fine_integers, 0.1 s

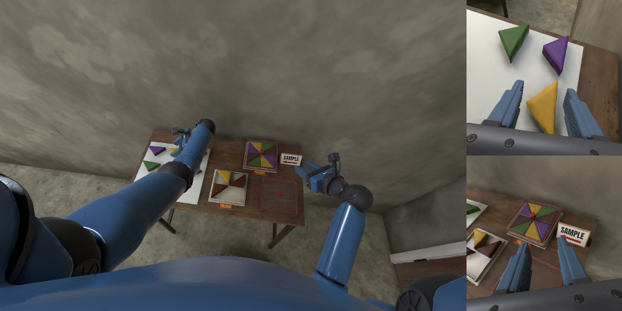R 491 -199 194, 69 44 -58, 54 -84 0, 38. L 595 350 56, -10 73 -68, 99 14 0, 56. Base. Camera 99 9 855, 53 7 -85, 13 -99 0
49106,-19851,19378,-24768,-7191,-12814,3755,59497,35001,5649,-15978,-18338,-6995,5629,0,0,0

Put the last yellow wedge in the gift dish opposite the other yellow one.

49091,-19841,19384,-24768,-7192,-12814,3755,59528,34901,4316,-15978,-18337,-6994,5329,-11,7,0
